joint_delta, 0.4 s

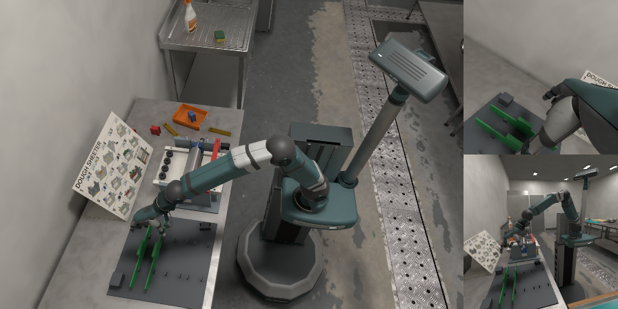R joints 70 27 91 22 26, 311 -601 239, 28 0 -96, 0 -100 0, 70, tips 15 -11 123, 15 105 124, 6 43 78. Torso joints 645. Base. Camera 706 -267 1305, -59 -6 -80, -12 99 2

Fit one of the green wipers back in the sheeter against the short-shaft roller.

R498508501491502481t501515501i500484502m500500496 B500500500
